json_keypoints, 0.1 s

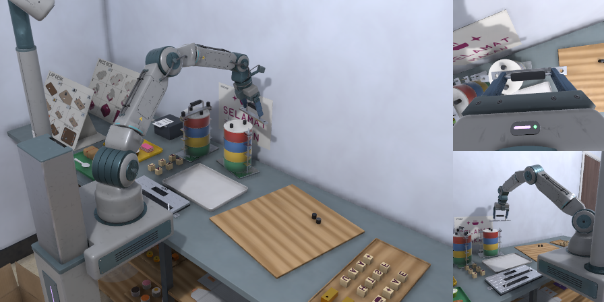R 765 58 311, 35 -9 -93, -24 -97 0, 94. Base. Camera -634 -1107 1091, 64 60 -47, 69 -73 1
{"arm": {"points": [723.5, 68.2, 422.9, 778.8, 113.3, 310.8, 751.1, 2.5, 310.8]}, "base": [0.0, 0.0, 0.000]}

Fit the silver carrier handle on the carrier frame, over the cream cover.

{"arm": {"points": [728.3, 114.9, 418.6, 782.4, 155.4, 306.6, 757.3, 54.2, 306.3]}}
